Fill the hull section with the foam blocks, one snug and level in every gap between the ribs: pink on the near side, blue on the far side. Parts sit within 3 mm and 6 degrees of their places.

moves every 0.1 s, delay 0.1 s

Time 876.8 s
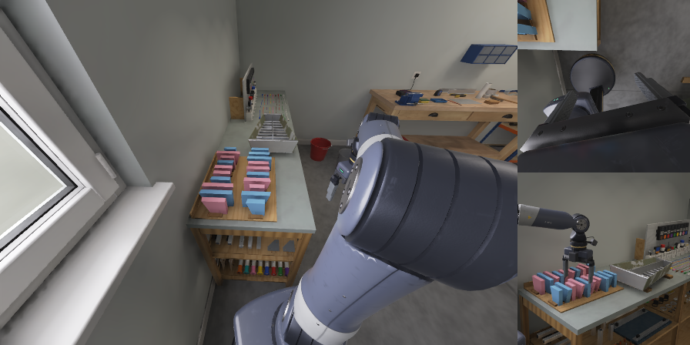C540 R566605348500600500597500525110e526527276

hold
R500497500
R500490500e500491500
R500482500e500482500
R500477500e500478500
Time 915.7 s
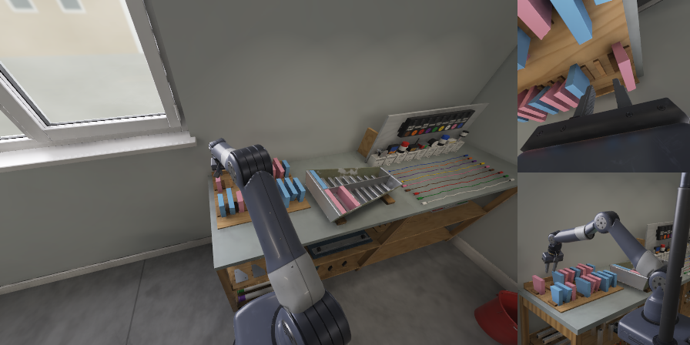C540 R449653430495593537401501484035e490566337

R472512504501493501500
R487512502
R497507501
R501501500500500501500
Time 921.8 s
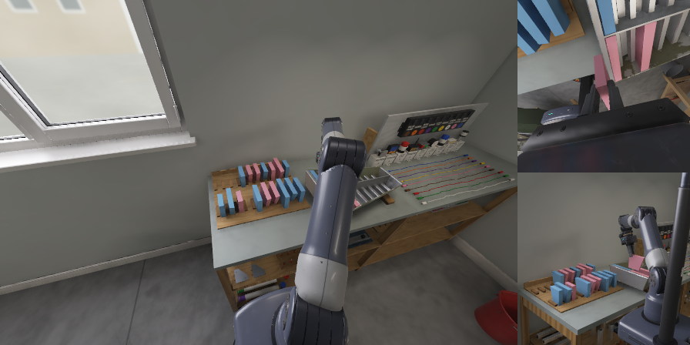C540 R576633396510593464596501527018e545561338

hold
hold
B500497500
B500488500
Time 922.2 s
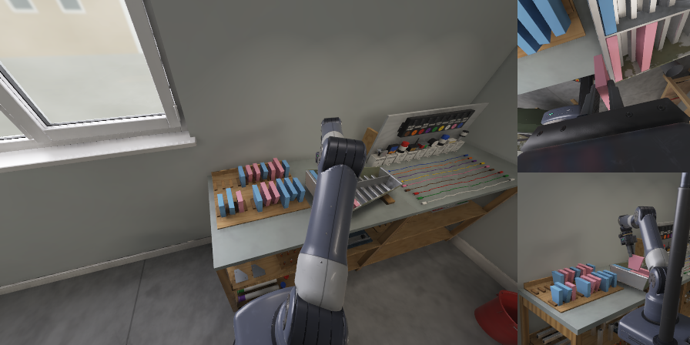C540 R575634396510593464596500527018e545561338

B501476500
B502463500
B502453499
R502500499 B502445499
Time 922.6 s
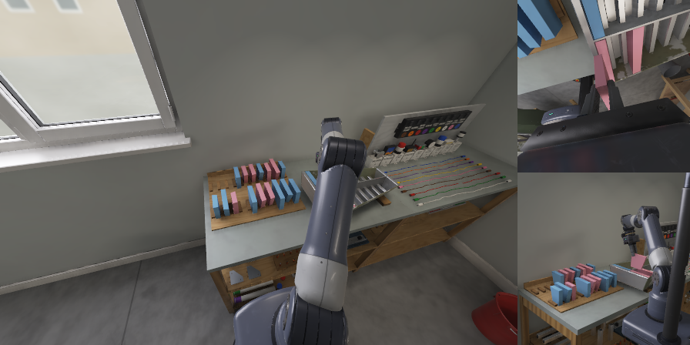C540 R576633396510593464596500527018e545560338

B502440499
B502436499
B502439499
B502441500
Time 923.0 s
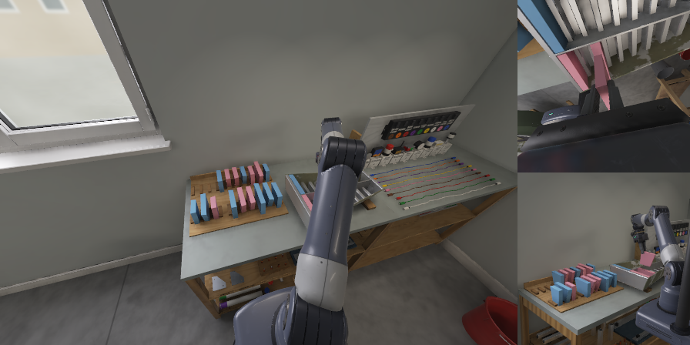C540 R575634396510593464596500527018e548560339

B502448500
B501458499
B501469499
B501480500
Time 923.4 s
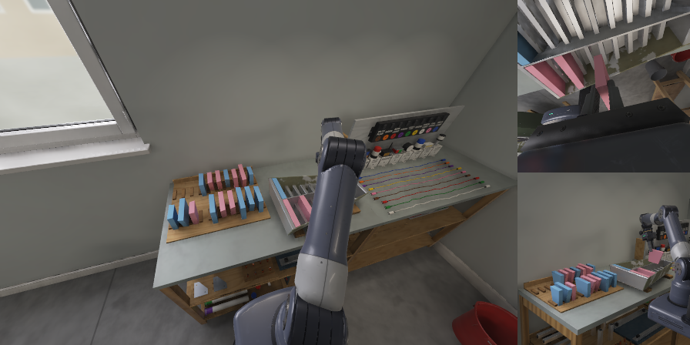C540 R575634396510593463596501527018e544560338

hold
hold
hold
hold
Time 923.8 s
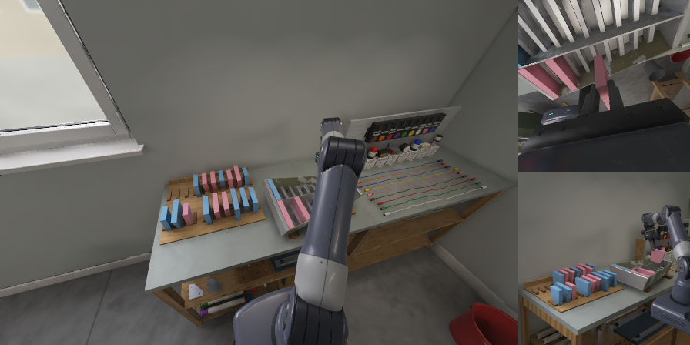C540 R575634396510593464596501527018e544560338

hold
hold
hold
R501508499
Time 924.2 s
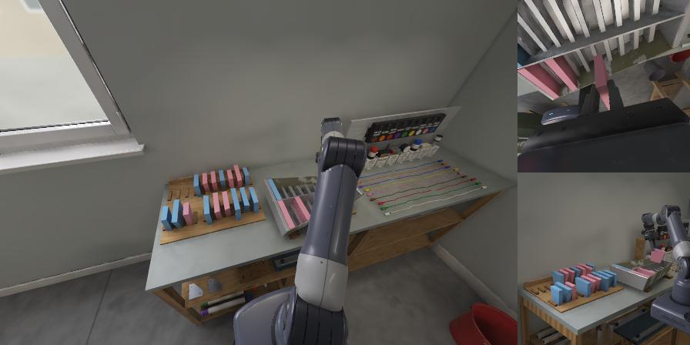C540 R575634396510593464596501527018e545560338

R502519499
R502529500
R501536500501501499500
R500538501
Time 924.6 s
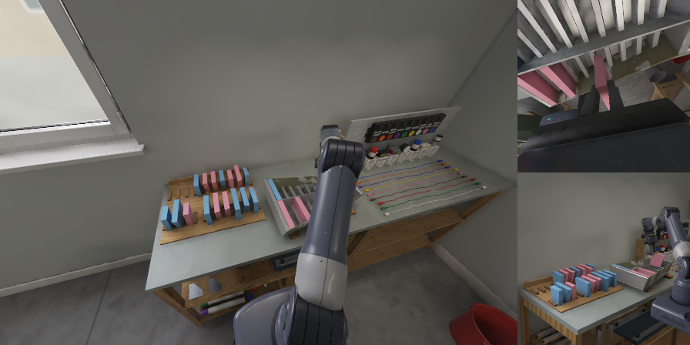C540 R576644396510593464596500527018e545563340

R500537502
R499536503
R499530503
R499521502
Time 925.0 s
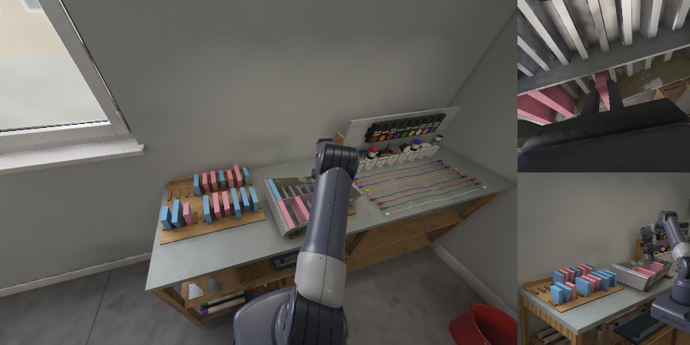C540 R576660397510593464597500526018e546569344

R500511500500500500513
R500504499
hold
hold
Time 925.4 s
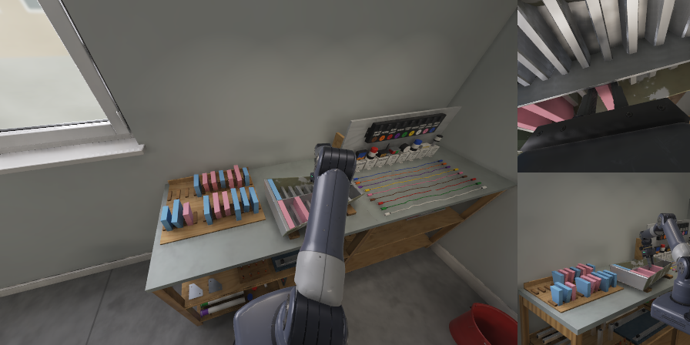C540 R576665398510593464597500526028e547573346

hold
hold
R500491499
R498481500500500500503
R488474503502500501500
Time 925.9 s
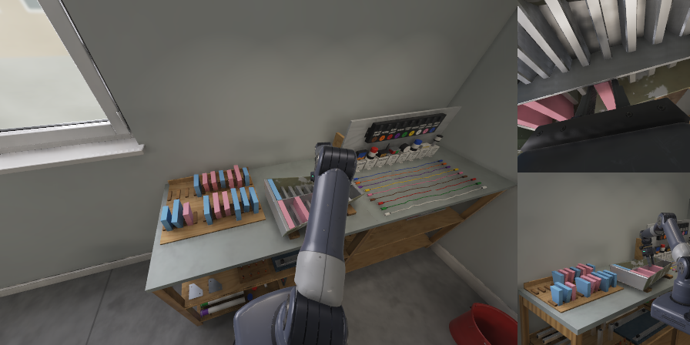C540 R576663398510593464597500526031e547572346

R475472508503500501500
R458481514507500502500
R446493519510500503500
R440498522512500504500
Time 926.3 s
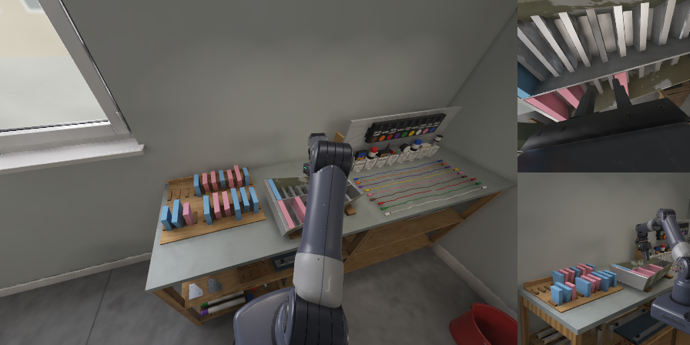C540 R562653403508595471596500526034e541566343

R439499523513500504500
R439499523514500504500
R441499522513500504500
R441500522513500504500
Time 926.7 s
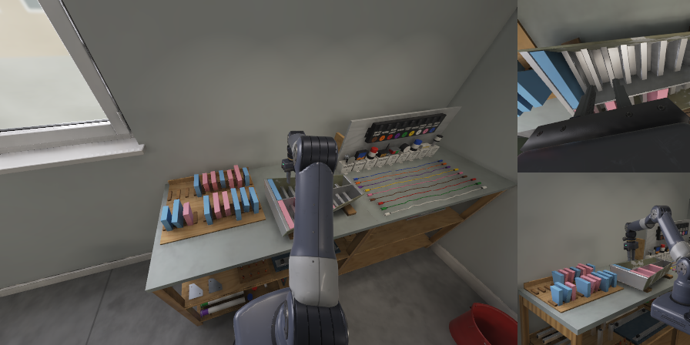C540 R539653412504599488596500526034e530561342

R439499523514500504500
R441499522513500504500
R441499522513500504500
R441499523513500504500
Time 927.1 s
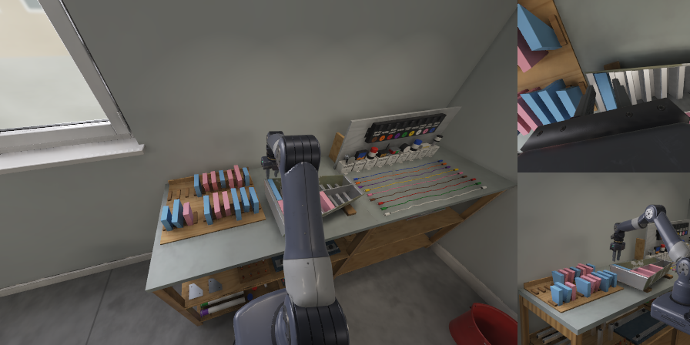C540 R513653423499600507596500526034e519560341

R442498522513500504500
R441498522514500504500
R443499522513500504500
R450504519510500503500
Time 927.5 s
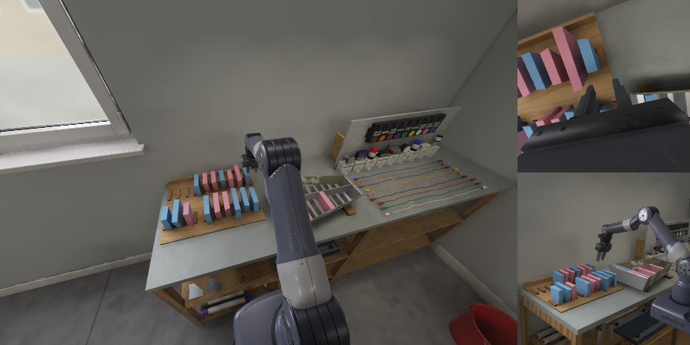C540 R483653434493595529597500526034e508562341

R459509515507500502500
R475512509504500502500
R488512504
R497507501
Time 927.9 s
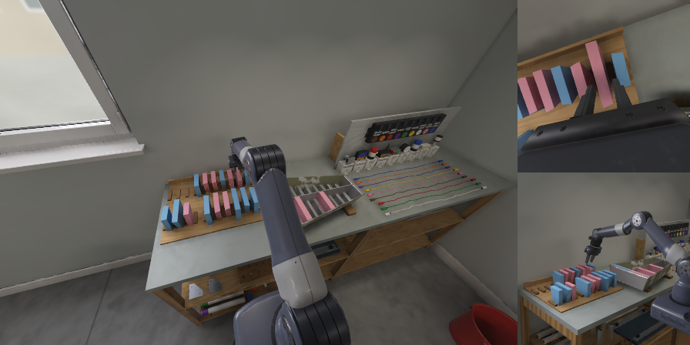C540 R468657440490592537597500526034e499569344

hold
hold
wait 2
R502500499
hold
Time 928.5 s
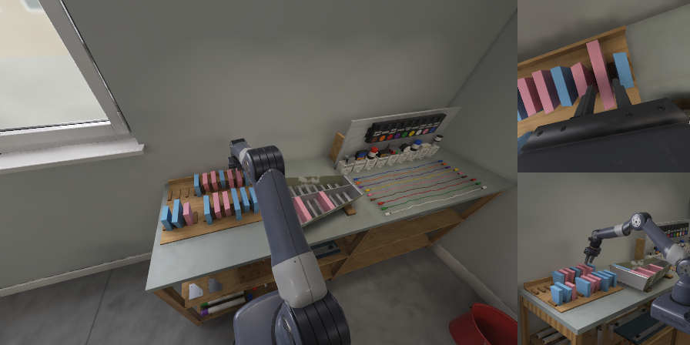C540 R467658440490592537597500526034e499571344

R502499500
hold
R501499499
hold
R500504498501500500497
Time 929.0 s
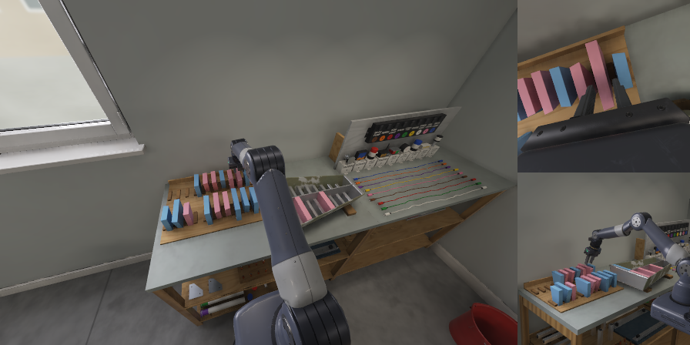C540 R468659441490592537597500526034e499571344

R498513498
R497519498500499500497
R499521499
R500515500500500500497
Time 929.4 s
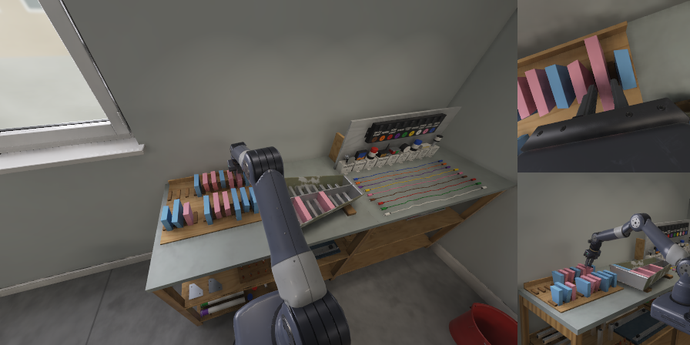C540 R467664440490592537596500527028e498573345

R501506499
R501501499501500500497
hold
R501498499500500500497
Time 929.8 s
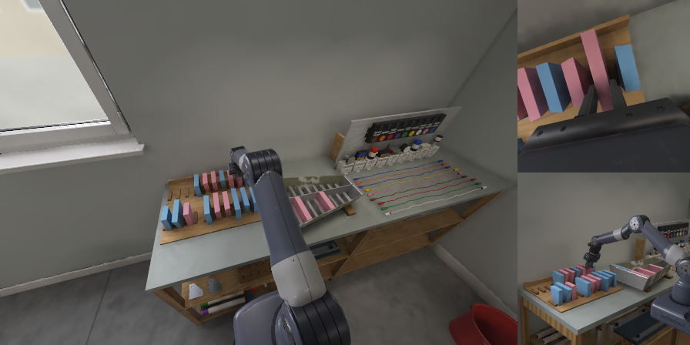C540 R467668440490592538596500527024e498575346

R501497499
R501491499500500500497
R501483499
R501471499
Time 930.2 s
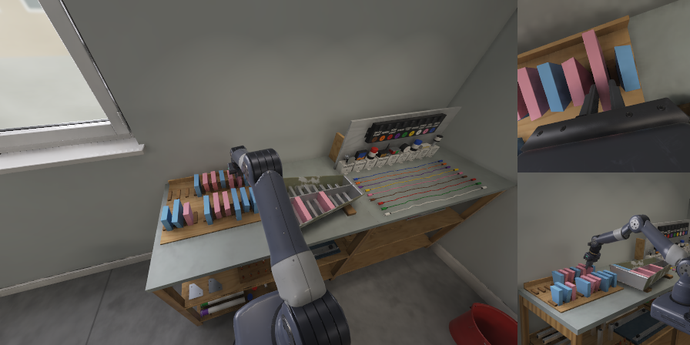C540 R467666440490592538596500527020e498574346

R501457499500500500497
R503445497
R507441492
R518449482
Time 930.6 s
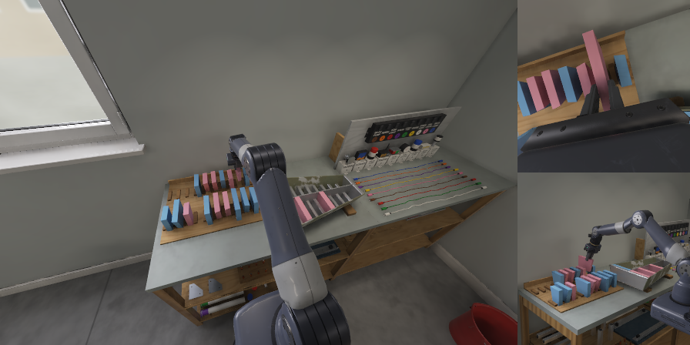C540 R467649440490592538596500527019e499566341

R533468468500500500497
R544483457
R547494454
R547499453
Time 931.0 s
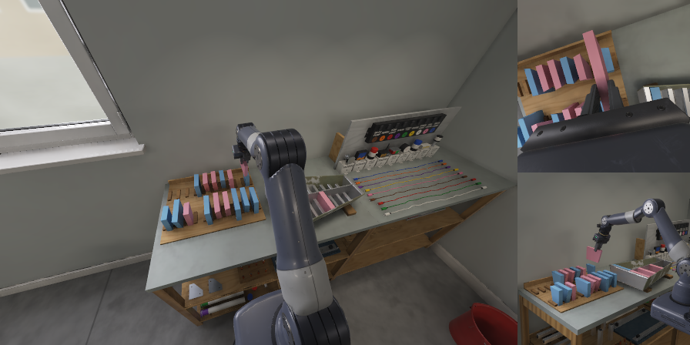C540 R480634427490592538596500527018e507549328

R547501453
R547500453
R547500453
R548500452
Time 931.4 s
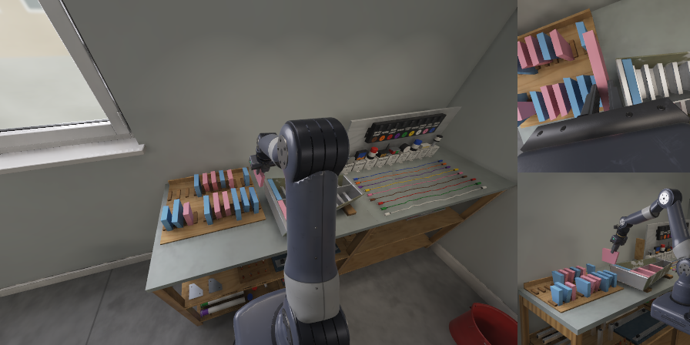C540 R500633407490592538596500527018e517537312

R548500453
R548500453
R548500453
R544502456499500500500
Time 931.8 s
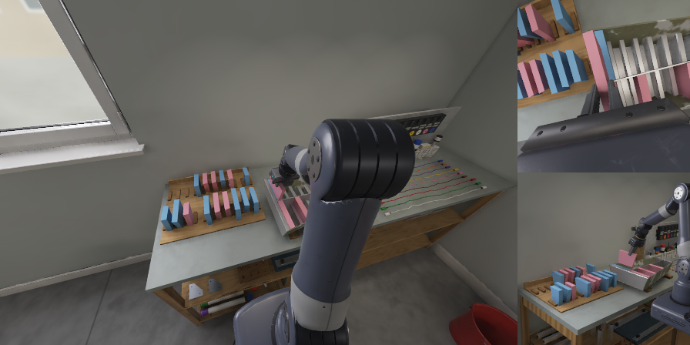C540 R521633386490592538596500527018e524530294

R540506461
R531510470
R518512484
R508511493
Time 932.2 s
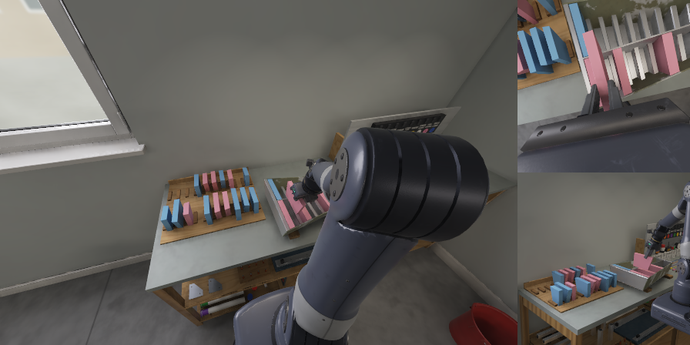C540 R536635370489592538596500527018e527528284

hold
R501501500
hold
hold
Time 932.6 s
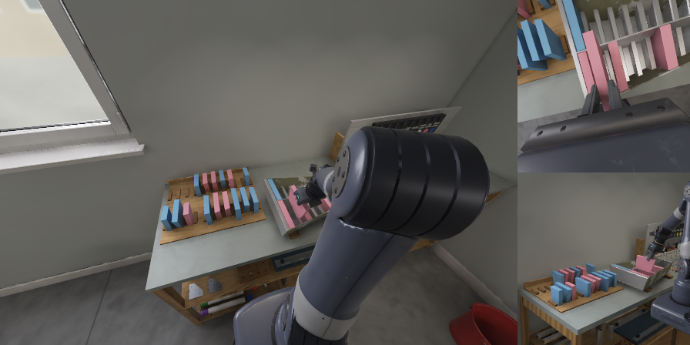C540 R539638367490592537596500527018e528528284

hold
hold
R499500500
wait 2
R500500500
hold
R500501500
R499507500501501500500
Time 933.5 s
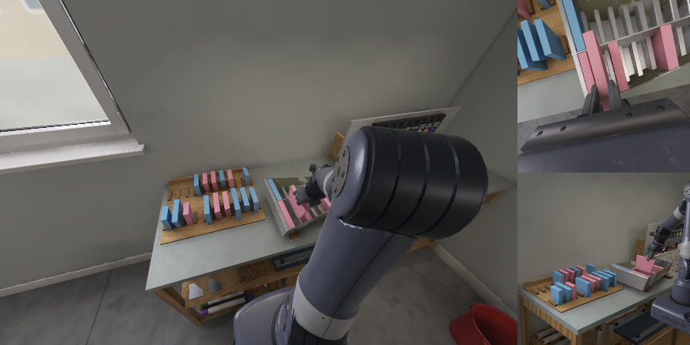C540 R539639367490592537596500527018e528528285

R498515499502501500500
R498523500502500500500
R499530501
R500533502
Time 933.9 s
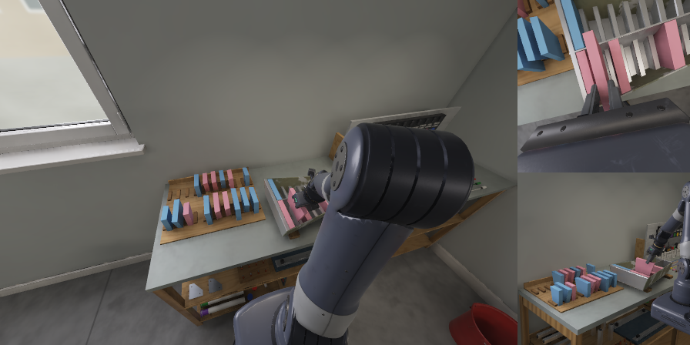C540 R538645367490591539597499526018e529529289

R500533503
R499529503
R499524503
R500515502
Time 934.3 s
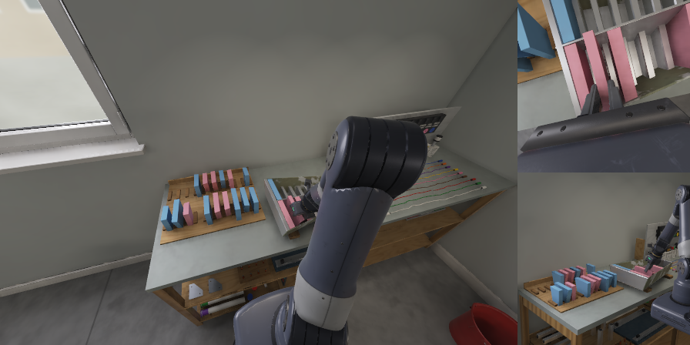C540 R538659369490591539597499526018e532533303

R500508501500500500513
R500503499
hold
hold
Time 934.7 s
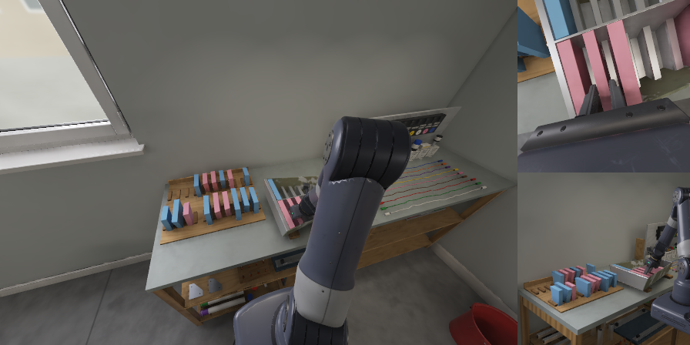C540 R538664369490592539597499526027e533535307

hold
hold
R500491500
R498481501500500500504
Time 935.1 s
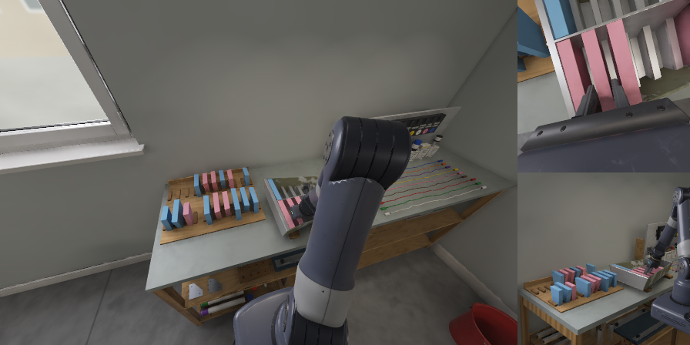C540 R538664369490592539597499526031e533535307

R486475504499500500500
R471475509496500499500
R455483515493500498500
R445494519491500498500
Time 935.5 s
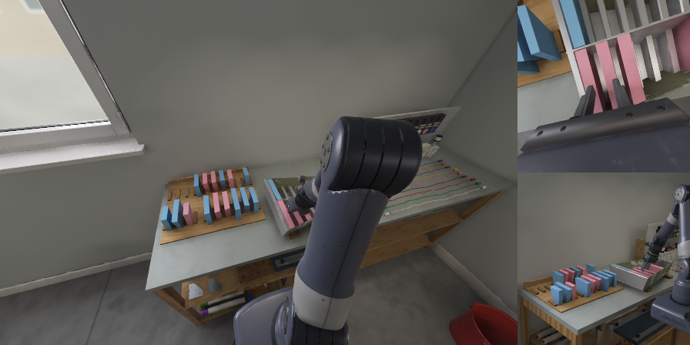C540 R531654371490593537596500526035e528532300

R441500521490500498500
R439501522489501497500
R440500521490501497500
R440500520490500498500
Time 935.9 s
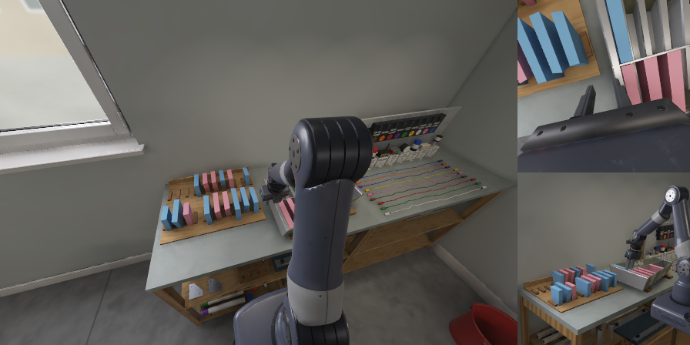C540 R506653381495597523596499526035e518535308

R439500520490500499500
R441501520490500498500
R449505518492500498500
R457509515494500499500
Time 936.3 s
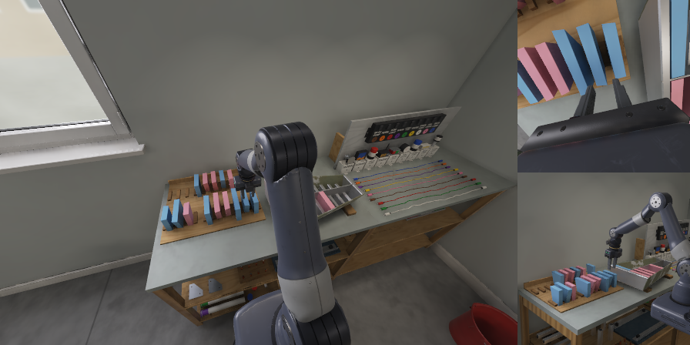C540 R480653390499600507597499526035e505544321

R471512510496500500500
R486513505
R497508501
hold
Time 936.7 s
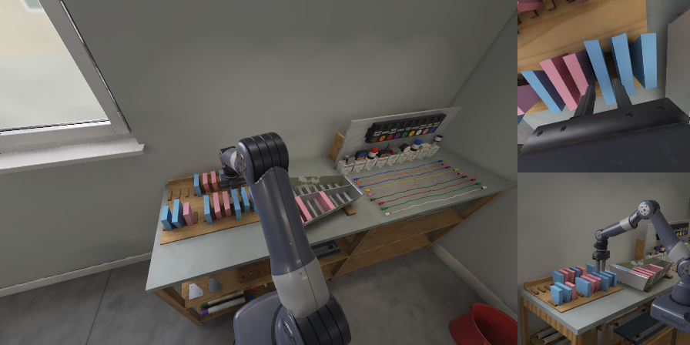C540 R467658395501600501597499526035e497554329

hold
hold
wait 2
R502499499
hold
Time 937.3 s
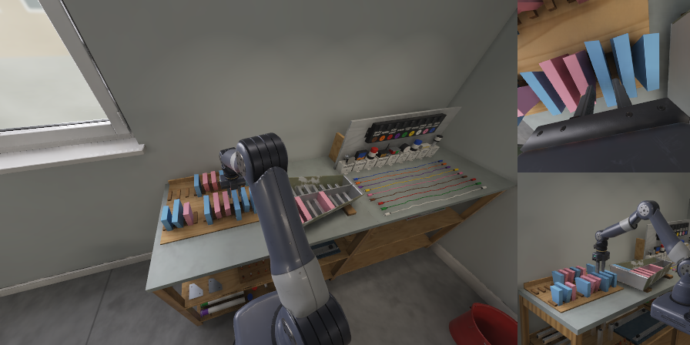C540 R466659395500600501597500526035e496554329

hold
R501499499
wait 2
R501508499
R502517499500500500497
R502520499
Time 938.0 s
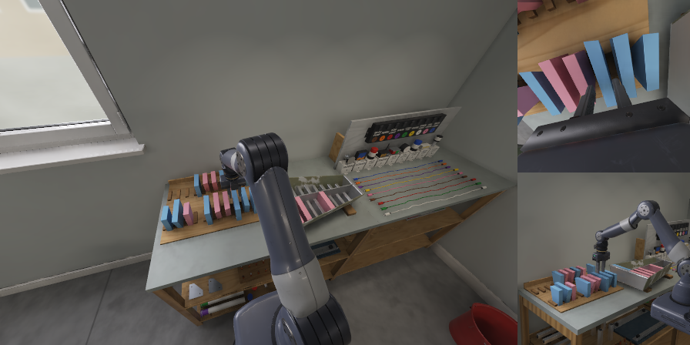C540 R467660395500600501597500526035e496554330

R501517499
R501510499500500500497
hold
R501499499500500500497
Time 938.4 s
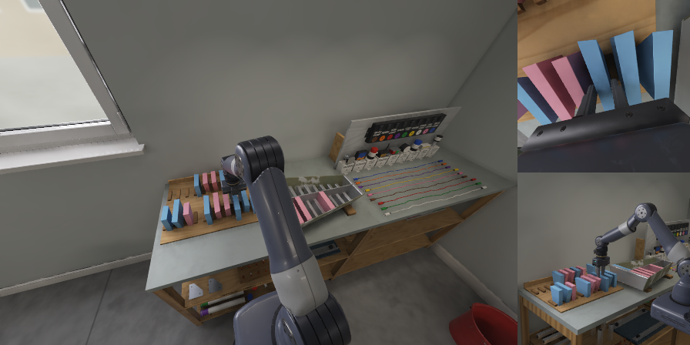C540 R467668395500600501597500526029e495557332

hold
R501498499500500500497
R501496499
R501489499500500500497
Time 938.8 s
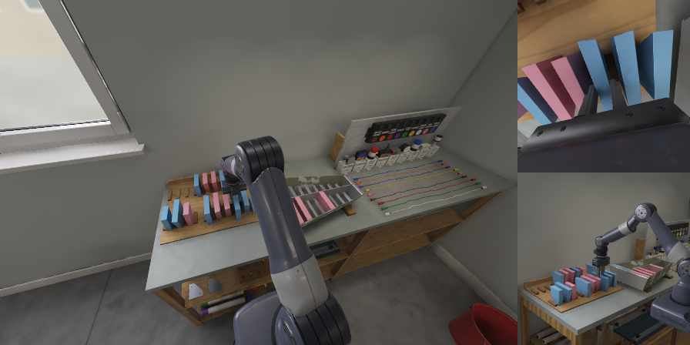C540 R467667395500600501597499526024e495557332

R500481499
R501469499500499501497
R501457499
R503448500500500500500
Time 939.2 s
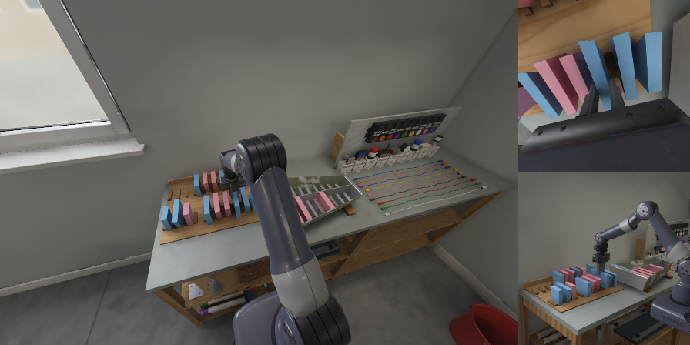C540 R467659394500600501596500527021e497554329

R508444501500500500497
R525454505
R542467510
R553483514
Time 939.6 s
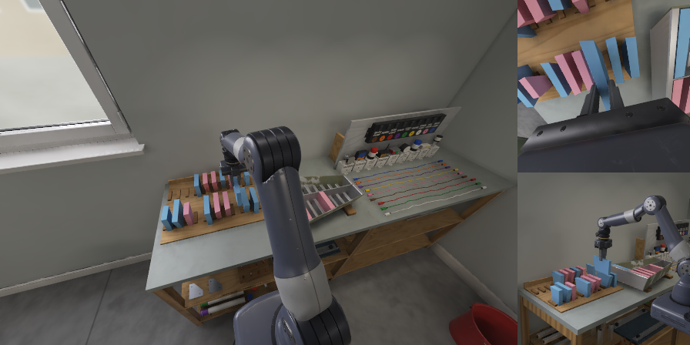C540 R472638396500600501596500527019e502546323

R558494515500501500497
R560499516
R559500515
R560500515
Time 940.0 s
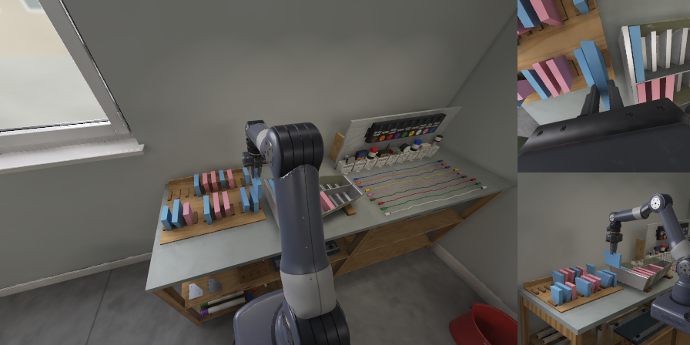C540 R496633402499600501597501526018e512545324

R558501515
R550504513
R542507511
R526510507
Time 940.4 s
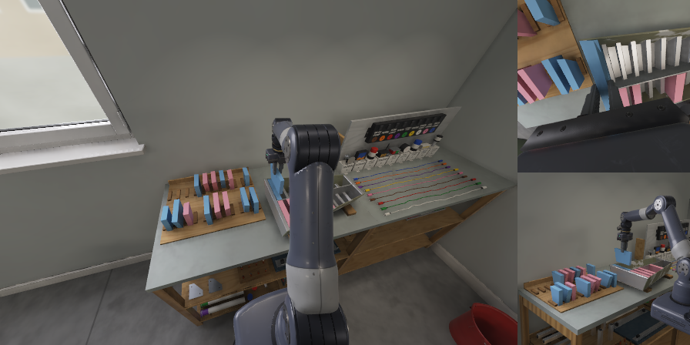C540 R520634409499600500597501526018e522547328

R514511503
R505506500
hold
hold
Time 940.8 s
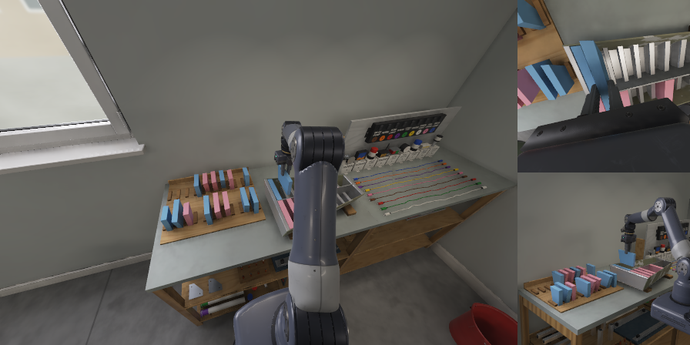C540 R528638411499600500597501526018e526550331

hold
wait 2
R499500499
hold
R499499499
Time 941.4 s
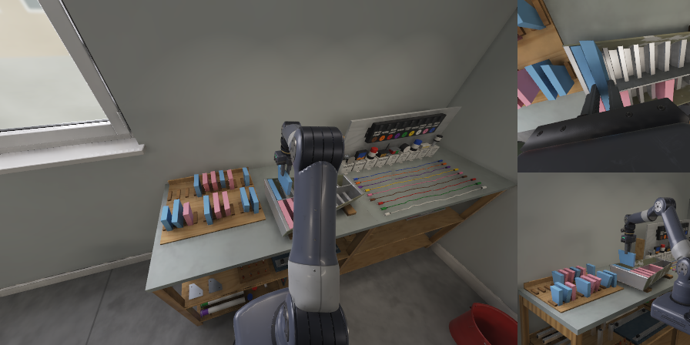C540 R527638411500600501597500526018e525549331

hold
R500499499
R500501499
R500507499
R500514499
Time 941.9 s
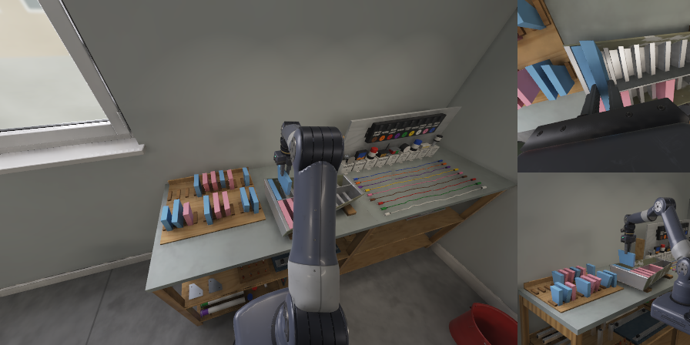C540 R527639411500600501597500526018e525550331

R499523498
R499529497
R500533497
R501533496
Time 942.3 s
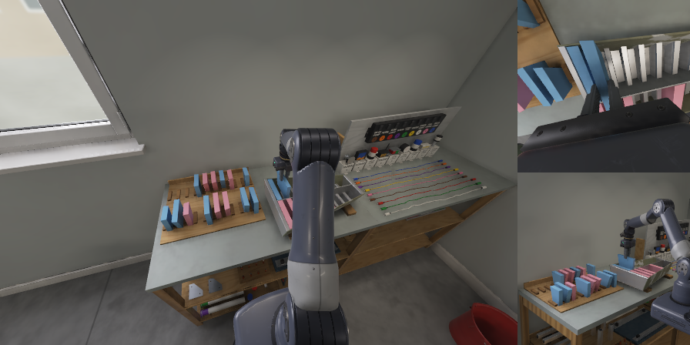C540 R527648410500600501597500526018e525552334

R501528496
R501523496
R501516497
R501509498500500499513
